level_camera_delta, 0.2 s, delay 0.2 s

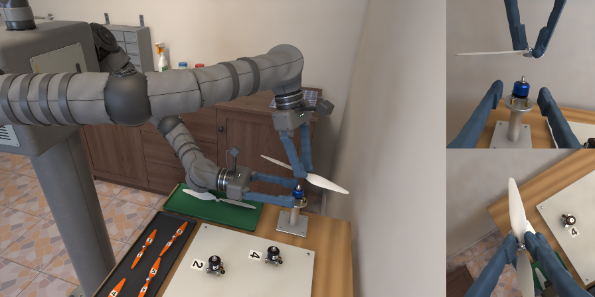R 197 418 593, 26 94 -22, -66 0 -75, 14. L 177 498 602, 95 -2 -32, -32 0 -95, 60. Camera 608, 0 52 86, 100 0 0

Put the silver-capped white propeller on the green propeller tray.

R467488508500495500486 L451495545
